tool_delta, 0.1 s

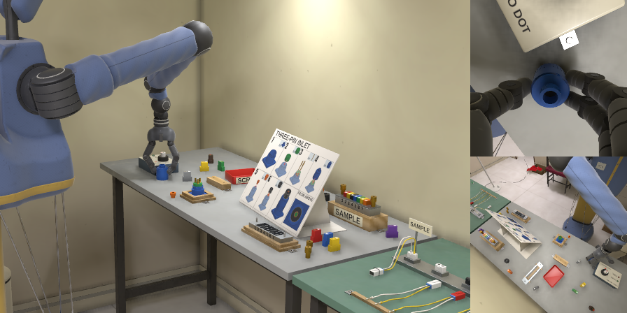R -286 815 2957, 0 100 0, 100 0 7, 39, tips 0 -32 177, 15 30 178, -15 30 178. Camera 859, 0 25 97, 100 -1 0

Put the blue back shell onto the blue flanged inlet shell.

R497502491500500500484t500510496i500493498m500494498
